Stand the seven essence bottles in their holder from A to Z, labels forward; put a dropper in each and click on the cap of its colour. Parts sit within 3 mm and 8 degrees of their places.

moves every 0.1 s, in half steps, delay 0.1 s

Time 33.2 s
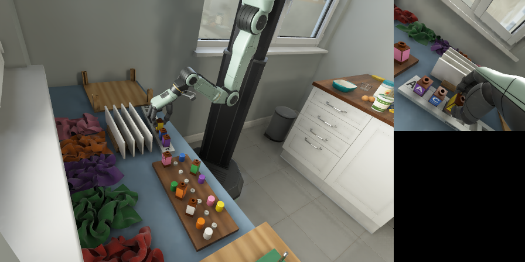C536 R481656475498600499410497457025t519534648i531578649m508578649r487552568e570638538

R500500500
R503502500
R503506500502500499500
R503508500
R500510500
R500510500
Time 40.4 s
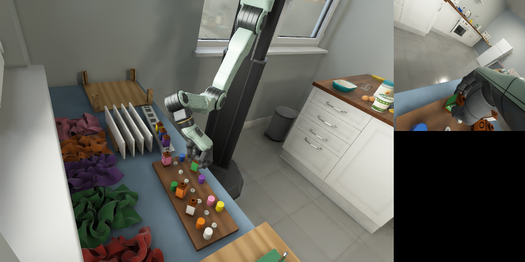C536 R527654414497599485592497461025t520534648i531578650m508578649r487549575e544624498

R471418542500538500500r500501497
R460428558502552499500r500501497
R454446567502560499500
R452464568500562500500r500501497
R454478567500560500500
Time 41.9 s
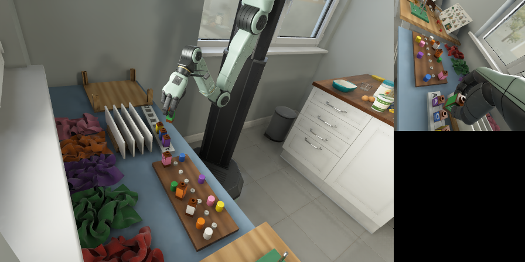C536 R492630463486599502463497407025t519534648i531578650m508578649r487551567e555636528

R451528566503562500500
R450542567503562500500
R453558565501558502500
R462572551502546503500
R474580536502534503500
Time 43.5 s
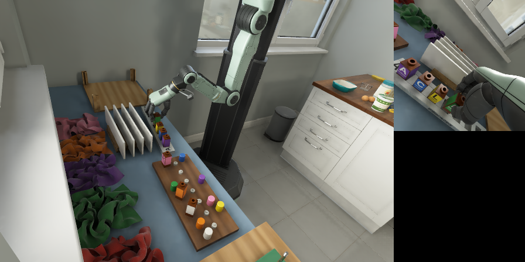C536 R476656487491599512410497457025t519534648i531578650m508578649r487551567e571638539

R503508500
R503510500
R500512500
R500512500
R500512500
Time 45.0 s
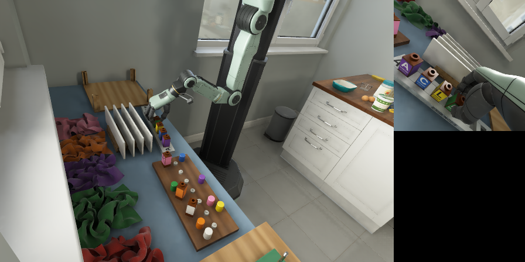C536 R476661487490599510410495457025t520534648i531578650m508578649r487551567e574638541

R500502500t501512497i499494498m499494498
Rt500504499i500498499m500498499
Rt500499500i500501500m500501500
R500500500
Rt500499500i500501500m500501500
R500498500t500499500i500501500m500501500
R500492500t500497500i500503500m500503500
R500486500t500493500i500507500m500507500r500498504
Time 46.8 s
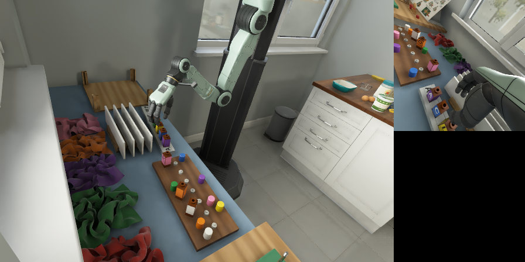C536 R483644463499600497450497414047t519523649i531589650m508589650r487548579e557636531

R521498419493442483500
R521500419496442483500
R520502417497442482500
R522502416498442484500
R521502422500446486500
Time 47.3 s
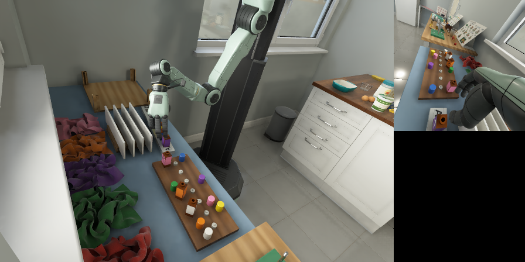C536 R490644440516599498503498400047t519523649i531589650m508589650r487548579e539629517

R520502427502450486500
R519504433502454486500
R517506437502458489500
R513510449501468492500
R508516470502480496500
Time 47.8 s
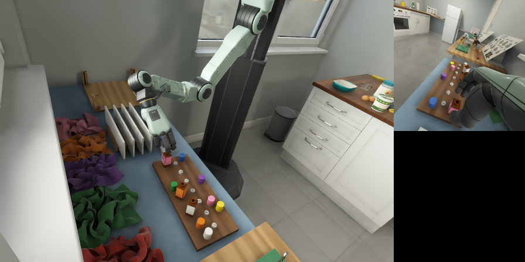C536 R495645422526596510546497411047t519523649i531589650m508589650r487548579e524615498

R505516487502490499500
hold
hold
hold
hold
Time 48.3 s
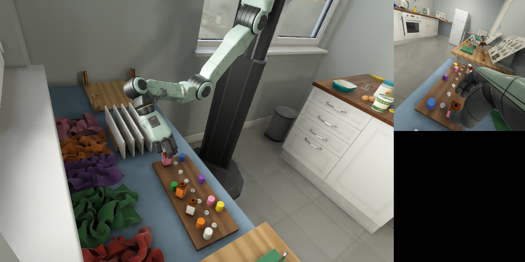C536 R496648419527595513552498414047t519523649i531589650m508589650r487548579e522611493

R500516500t500503500i500497500m500497500
R500532500497500500500t500505500i500495500m500495500
R500540500i500495500m500495500
R500540500t500504500i500495500m500495500
R500532500t500503500i500495500m500495500
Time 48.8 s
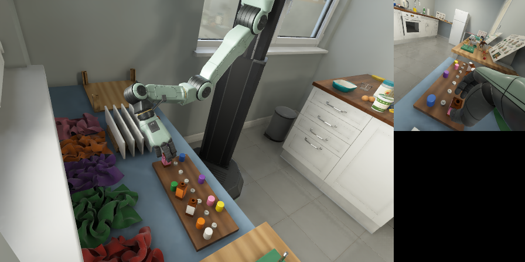C536 R496654419527595512552496414037t519528649i531584650m508584650r487548579e523612494

R500522500t500503500i500495500m500495500
R500512500t500504500i500495500m500495500
Rt500504500i500495500m500495500
Rt500501500i500495500m500495500
Rt500506499i499497499m500498499
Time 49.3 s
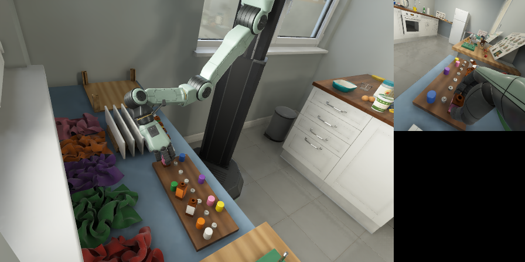C536 R496659419527596512552496414027t520531649i531577650m508578650r487548579e523612494

Rt501514496i499495498m500495497r500500497
Rt502521494i498493497m499493496r500500496
R500498500t502519495
R501478502i499490497m499491497r500500497
R499456506500504500500r500500497
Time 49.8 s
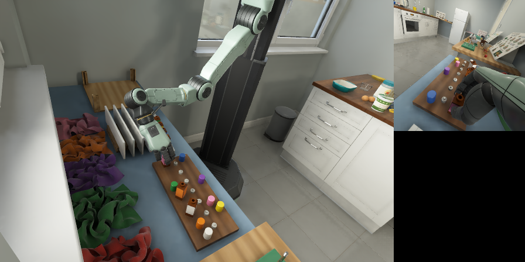C536 R496658419527595512552496414025t520533648i530577650m508577649r487548576e523612494

R493442517500518500500t501518495r500500497
R490436531500530500500r500501497
R486442542500540500500r500501497
R482454551502548499500
R481466557502554499500m500491497r500501497
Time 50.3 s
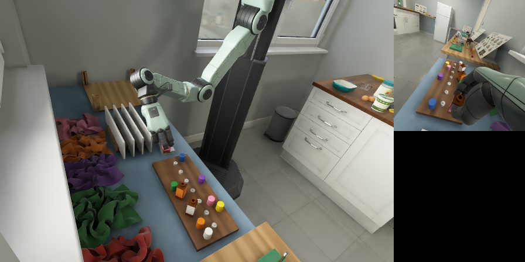C536 R493643427528596505528496404025t519533648i531577650m508577649r487549571e526618501

R479474561502560499500
R479478564500562500500
R480484565500562500500r500502499
R482488564502562499500
R481492563502562499500
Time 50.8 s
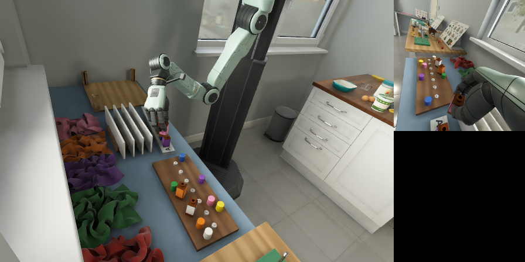C536 R488636443527596488471496404025t519533648i531577650m508577650r487551568e537629518

R479494564502562499500
R479496564503562500500
R481496563501564502500
R482498561501562502500
R481500563503562500500
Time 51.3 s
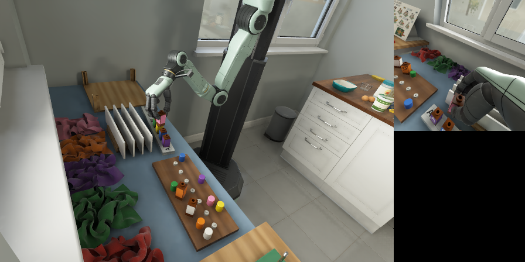C536 R482634460516595474422496438025t519533648i531577650m508577650r487552568e552635529

R481502563502562499500
R482504561503562500500
R482504561503564500500
R481504560503564500500
R481506560503564500500
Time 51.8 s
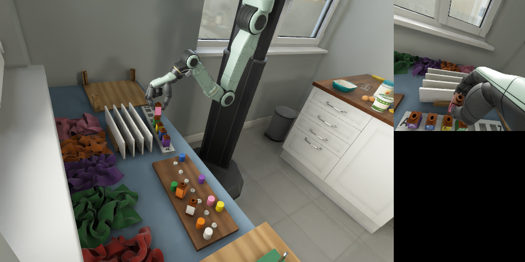C536 R477635477500595470400497493025t519533648i531577650m508577650r487552568e563637535

R481510560503562500500
R481512560503562500500
R480514558503564500500
R480516558502564499500
R480522558502562499500
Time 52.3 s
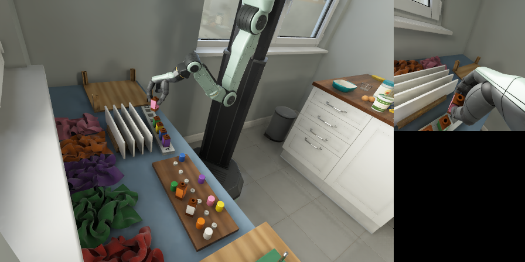C536 R471637494483595475414497551025t519533648i531577650m508577650r487552568e566637535

R480530558503564500500
R480540555504562499500
R483554549503554498500
R485562538502542499500
R492556520503524500500
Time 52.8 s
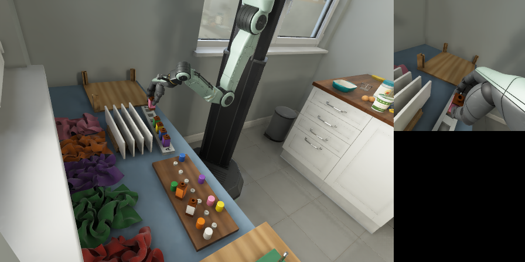C536 R466648509473596488453498588025t519533648i531577650m508577650r487552568e562637533

R499542508503510500500
R500524503
R500510500
hold
hold
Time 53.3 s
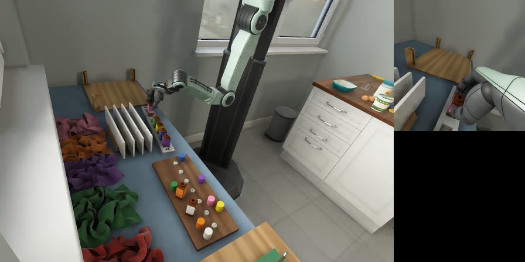C536 R465656511472596491460497592025t519533648i531577650m508577650r487552568e563637534

R500500500
R502502499
R500506497502500499500
R500510497
R500510497
R500510500
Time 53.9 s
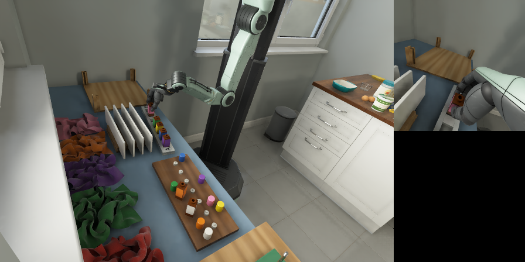C536 R465658511473596492460496591025t519533648i531577650m508577650r487552568e563637534

R500510500
R500510500
R500512500
R500512500
R501510502
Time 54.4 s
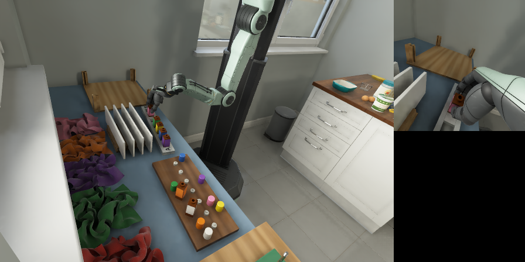C536 R465661511473596492460496591025t519533648i531577650m508577650r487552568e564637535

R501510502
R500512500
R500500500
hold
hold
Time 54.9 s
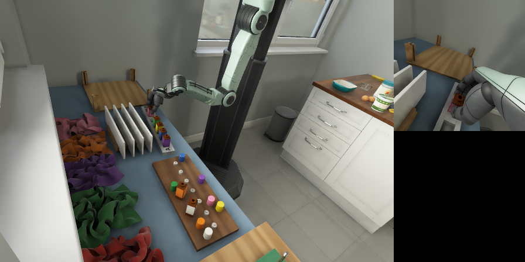C536 R465662511473596492460496591025t519533648i531576650m508577650r487552568e564637535

hold
hold
R500500500
Rt502513497i499494498m500493497
R500502500t500504499i500498499m500498499
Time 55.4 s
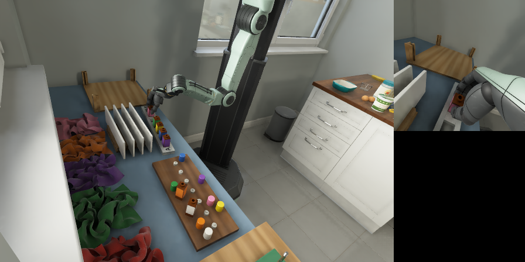C536 R465662511473596492460496591025t519533648i531576650m508577650r487552568e564637535

Rt500499500i500501500m500501500
hold
R500500500t500499500i500501500m500501500
Ri500501500m500501500
R500496500t500497500i500503500m500504500
R500492500t500493500i500508500m500508500r500498504
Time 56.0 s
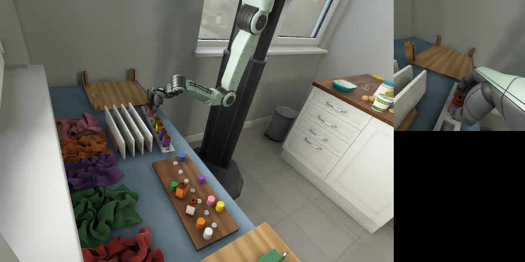C536 R465662511473596492460496591030t520530648i531579650m508579650r487552568e564637535

R500484500t500491500i500510500m500509500r500497507
R500468500t500495500m500507500r500497508
R503454490502496499500r500499507
R513444464503482498500r500500505
R525442431502466496500r500500503
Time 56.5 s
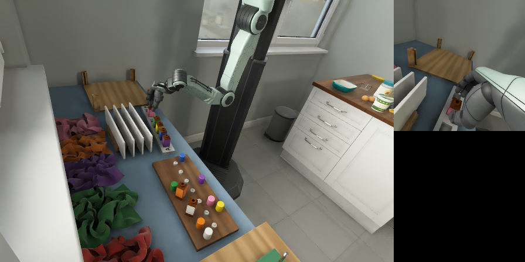C536 R466653509473596492457496590047t519523648i531589650m508589650r487549577e562637533

R535456404503452493500
R541472388505442494500
R544484381505438494500
R544490378504436495500
R546496377504436495500r500500501
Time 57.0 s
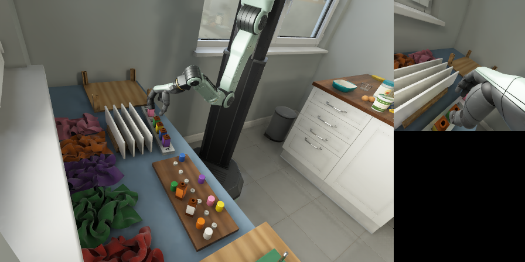C536 R476644481484598486419495558047t519523648i531589650m508589650r487549579e562637529

R546498377504436495500
R546500377505436497500
R546500377505436497500
R546502377506436498500
R546500377506436498500
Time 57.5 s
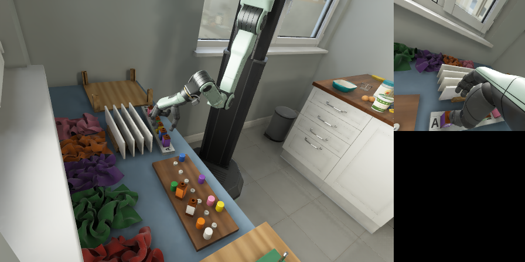C536 R489644447496599487400496502047t519523648i531589650m508589650r487549580e560635521

R547500376504438499500
R546500375504438502500
R547500376504436502500
R547502376504436502500
R547502376502438503500
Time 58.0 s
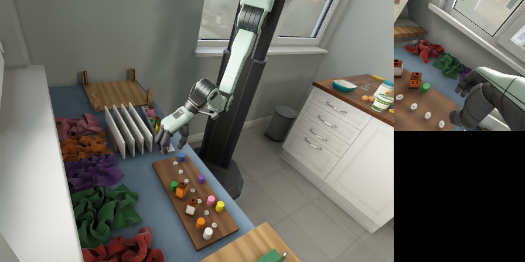C536 R502644413501600494417497445047t519523648i531589650m508589650r487549580e557631507

R548504378502438503500
R544506388501442504500
R536508406501452504500
R524514437500468503500
R513518464498482501500
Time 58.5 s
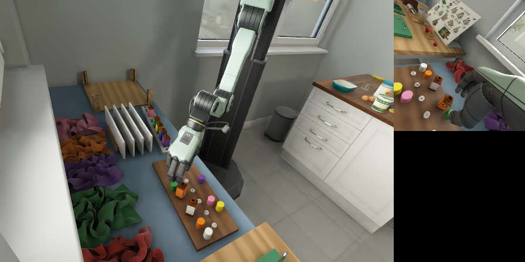C536 R513645384498600499455498411047t519523648i531589650m508589650r487549580e553622490

R506514484497492500500
hold
hold
hold
R500516500t500502500i499499500m500498500
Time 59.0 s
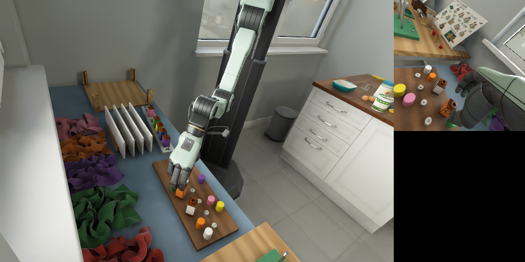C536 R514648381498600498460497408047t519523648i531589650m508589650r487549580e552621487

R501532502499502498500t500505500i499496500m500495500
R501540502499504498500
R498540501t500504500i500496500m500495500
R500534500t500503500i500496500m500495500
R500522500t500503500i500496500m500495500
